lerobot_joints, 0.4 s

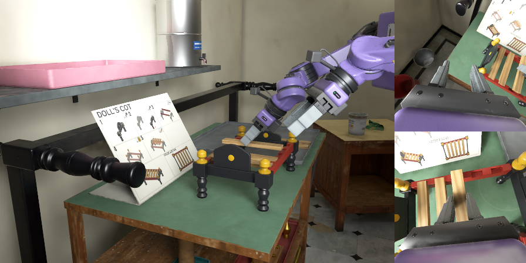R joints 60 16 100 87 -16 118 58, 579 -62 907, 54 -32 -78, -50 -86 1, 29. L joints 92 76 79 127 31 62 42, 542 259 1027, 70 -10 -71, -14 -99 0, 50. Torso joints 809. Base. Camera 793 993 1204, -5 -97 -25, -100 5 -1
{"right_j1.pos": 60.4, "right_j2.pos": 16.0, "right_j3.pos": 99.8, "right_j4.pos": 87.3, "right_j5.pos": -16.1, "right_j6.pos": 117.6, "right_j7.pos": 57.8, "right_grip.pos": 31, "left_j1.pos": 92.1, "left_j2.pos": 76.1, "left_j3.pos": 78.7, "left_j4.pos": 127.4, "left_j5.pos": 30.5, "left_j6.pos": 62.2, "left_j7.pos": 42.0, "left_grip.pos": 53, "t1.pos": 809.0, "forward.pos": 0.0, "left.pos": 0.0, "turn_left.pos": 0.0}

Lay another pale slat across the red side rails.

{"right_j1.pos": 59.2, "right_j2.pos": 16.1, "right_j3.pos": 99.9, "right_j4.pos": 86.8, "right_j5.pos": -16.3, "right_j6.pos": 115.7, "right_j7.pos": 58.8, "right_grip.pos": 0, "left_j1.pos": 92.1, "left_j2.pos": 76.1, "left_j3.pos": 78.7, "left_j4.pos": 127.4, "left_j5.pos": 30.6, "left_j6.pos": 62.2, "left_j7.pos": 42.1, "left_grip.pos": 53, "t1.pos": 809.0, "forward.pos": 0.0, "left.pos": -0.1, "turn_left.pos": 0.0}
